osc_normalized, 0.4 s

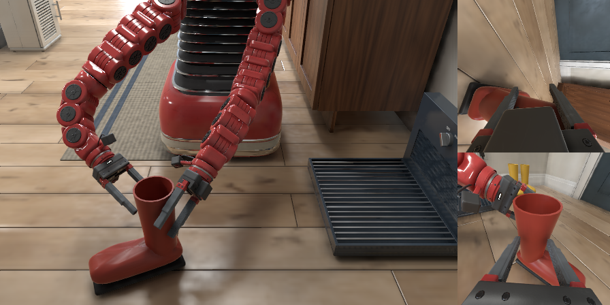R 679 -180 184, 52 72 -45, 81 -59 0, 57. L 758 -112 174, 69 -51 -51, 45 -25 86, 66. Camera 1367 29 797, -83 0 -56, 0 100 0

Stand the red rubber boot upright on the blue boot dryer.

[0.024, 0.030, 0.031, 0.000, 0.000, 0.000, -0.42, -0.025, -0.034, 0.033, 0.000, 0.000, 0.000, -0.65]
